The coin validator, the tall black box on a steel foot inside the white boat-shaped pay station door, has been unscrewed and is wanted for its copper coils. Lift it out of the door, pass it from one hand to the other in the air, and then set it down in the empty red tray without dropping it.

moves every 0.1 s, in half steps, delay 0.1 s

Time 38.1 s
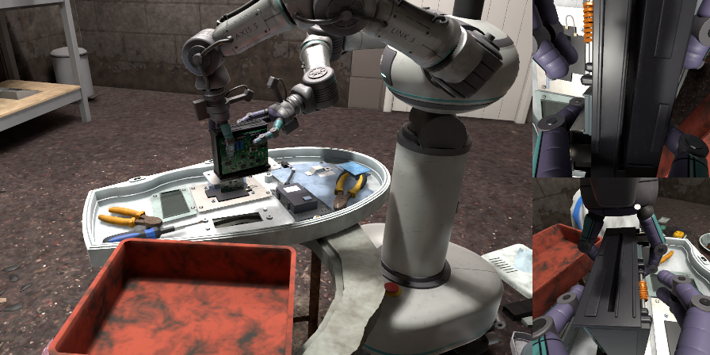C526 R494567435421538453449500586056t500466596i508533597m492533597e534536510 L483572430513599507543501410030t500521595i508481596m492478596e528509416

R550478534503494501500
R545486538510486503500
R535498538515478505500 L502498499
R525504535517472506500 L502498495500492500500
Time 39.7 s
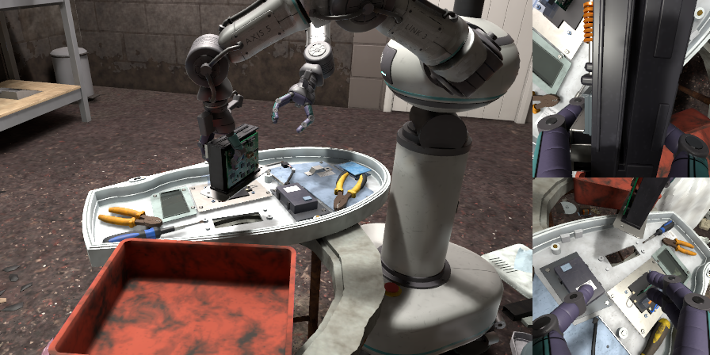C526 R512571462460560431410461519039t500474596i508524596m492524597e539515537 L483572415507599515585502447030t500521595i508481596m492478596e531506408

R509510529520468507500t500498501i500502501m500502501 L501498471502466499500i500527489
R512512530520470507500m500502500 L501498471500468500500e510504481
R512512530521470504500i500502500 L503496471501468502500e511502478
R511512528521470504500 L503496469503466501500i500527488e509498486
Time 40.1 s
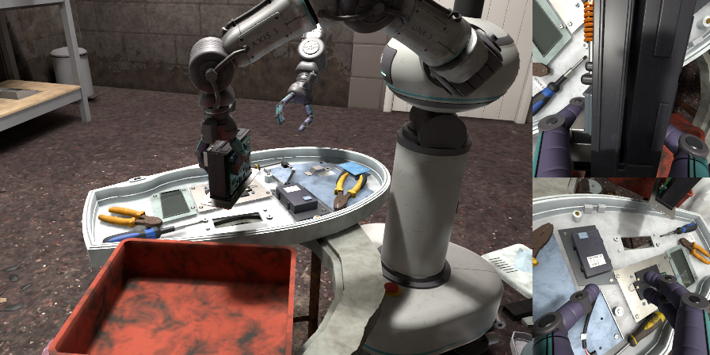C526 R515574469473569433410456491036t500476596i508523597m492523597e542508536 L484572409503599517595502470030t500521595i508481596m492478596e533506404

R511512528521470504500 L503496469502466499500e506498489
R510512530522470506500 L501498471500466500500
R512512530520468507500 L501498471500466500500
R511512528519470505500 L503498471502468499500
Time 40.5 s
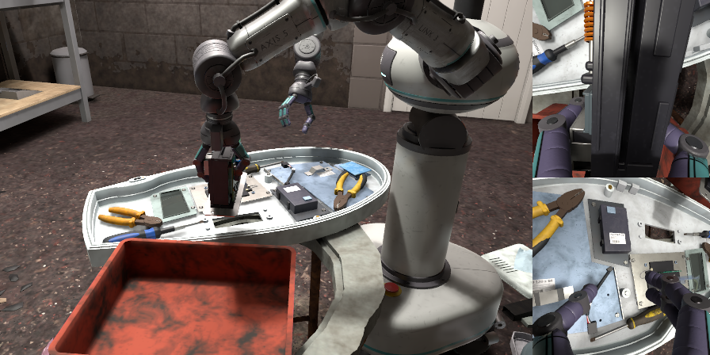C526 R517577475485579441417457464038t500475596i508524597m492524597e544502532 L484571402498598518600503495030t500521595i508481596m492478596e535506401

R511512528521470504500 L503496469503468501500
R511512528521470504500 L501496470503466501500
R511512528522470506500 L501496471500466500500
R509512529520468507500 L503498471500468500500
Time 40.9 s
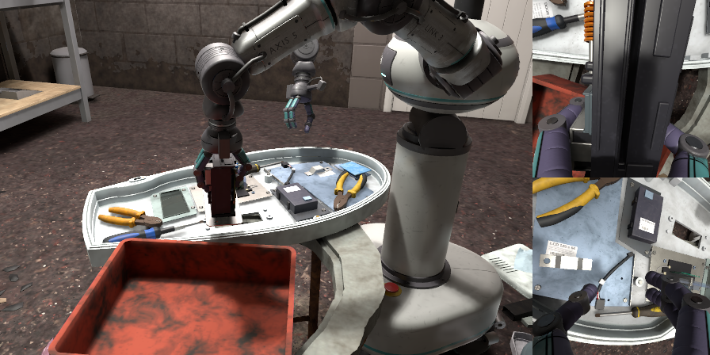C526 R520580481494587451430461440038t500475596i508524597m492524597e546500529 L484571395493598518598503521030t500521595i508481596m492478596e536506399

R512512530519468505500 L503498471502468499500
R511512528521470504500 L501498471502466499500
R511512528522470506500 L501496471501466502500
R511512528520470507500 L503496471501466502500
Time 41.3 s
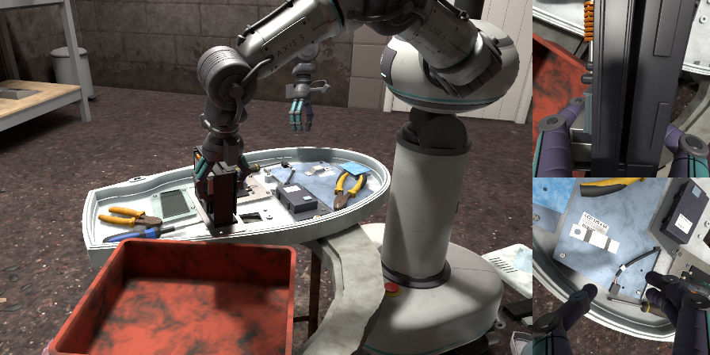C526 R522583489501594467451471418038t500475596i508524597m492524597e547497524 L484571388489598516588502548030t500521595i508481596m492478596e537506397

R511512528519470505500 L503496471502468499500
R513512527521470504500 L501496470502468499500
R514512529521470504500 L501498470501466502500
R513512527521470504500 L501498471501466502500
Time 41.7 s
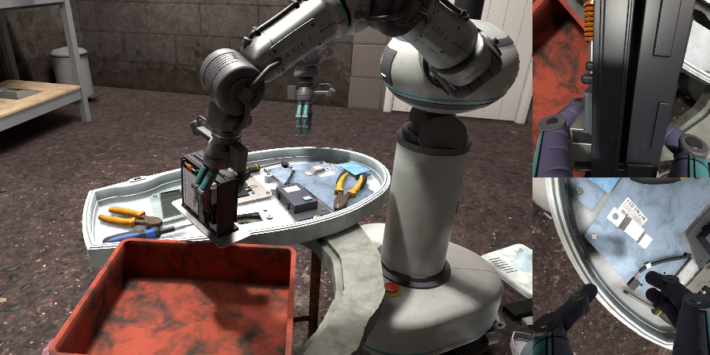C526 R525586494503598480470482406038t500475596i508524597m492524597e547496520 L485571382486598514575502566030t500521595i508481596m492478596e538507396

R510512526519470505500 L503496471502466499500
R510510524517474506500 L503496471502466499500
R508508520513480506500 L501498471500468500500
R507506512510486503500 L501498471501468502500
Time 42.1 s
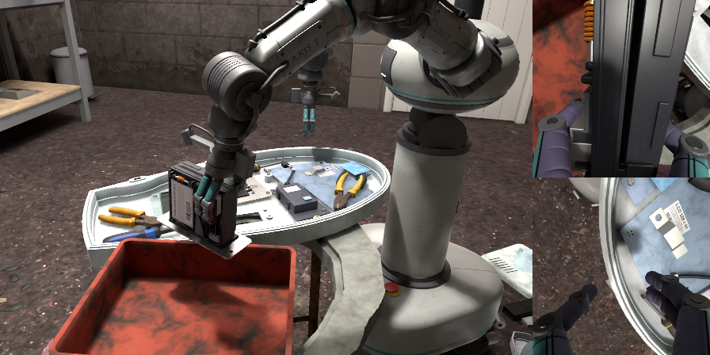C526 R527589500501600495492495400038t500475596i508524597m492524597e548496514 L485571375482598511556501583030t500521595i508481596m492478596e538508395

R503504507507492501500 L501496471501468502500
L501498471500466500500
R501500502 L501500471502466499500
L501504471503468501500
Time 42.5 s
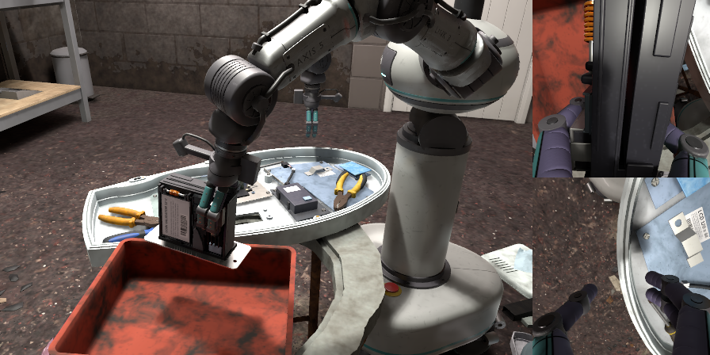C526 R528590502500600500499500400038t500475596i508524597m492524597e548496511 L485571369480598506533501594030t500521595i508481596m492478596e538509394

L502510473501472502500
L503528480500476500500
L500544485500482500500
L501554491
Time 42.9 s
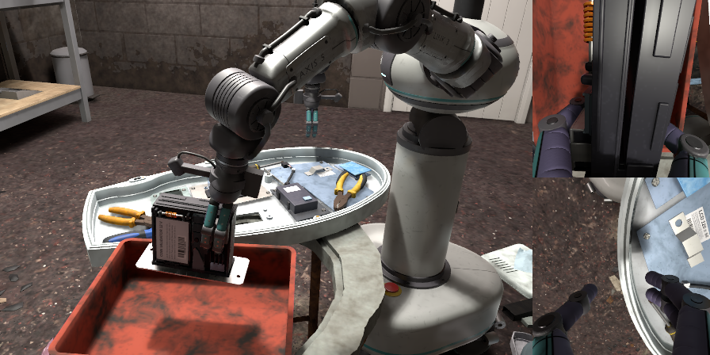C526 R528590503500600500499500400038t500475596i508524597m492524597e548496511 L486575363479598503512500599030t500521595i508481596m492478596e537513393

L501554497
L500542500
L500526500
L501512502
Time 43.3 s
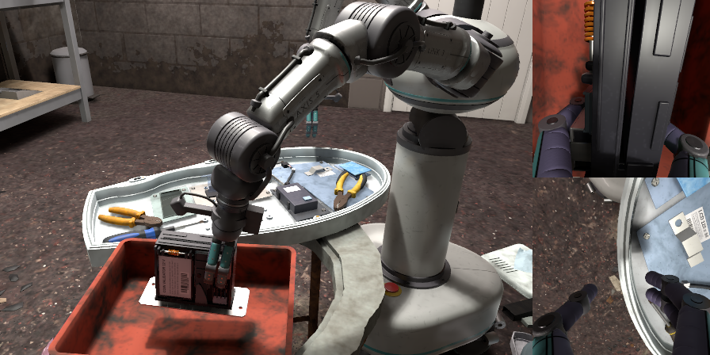C526 R528590502500600500499500400038t500475596i508524597m492524597e548496512 L485586362479598502508500600030t500521595i508481596m492478596e535520392

hold
hold
hold
hold
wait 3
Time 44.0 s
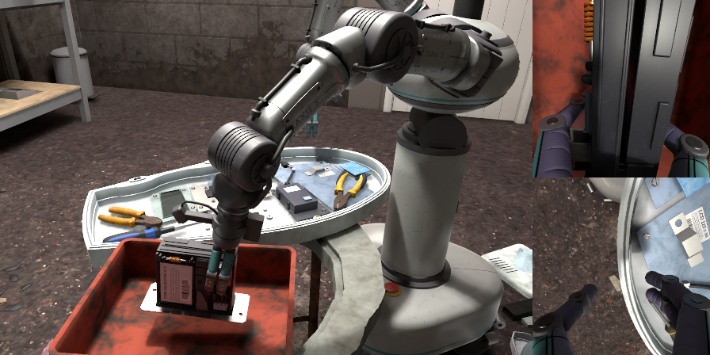C526 R528590502500600500499500400038t500475596i508524597m492524597e548496512 L485588362479598502509500600030t500521595i508481596m492478596e534521392

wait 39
Lm500531487
hold
hold
hold
hold
hold
hold
hold
hold
hold
hold
hold
hold
hold
L500506500
L500514500
L500522500503498501500
L500526500
